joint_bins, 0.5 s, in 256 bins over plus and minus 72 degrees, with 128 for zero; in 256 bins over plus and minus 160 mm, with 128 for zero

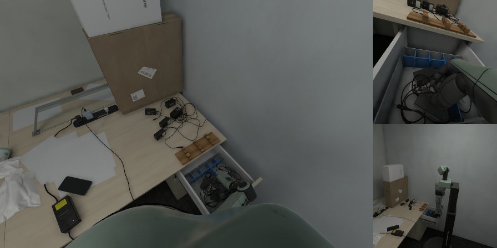R joints 90 4 78 34 -79 -60, 208 -375 63, 5 29 -96, 86 -49 -11, 25, tips 19 35 149, 30 79 150, 8 79 150, -14 49 79. Torso joints 642. Base. Head -39 50. Camera 90 -49 1040, 49 -40 -77, -63 -78 0

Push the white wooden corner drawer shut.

128 127 138 127 121 133 79 128 123 129 128 132 129 128 132 129 128 128 128 128 128 128 128 128 128
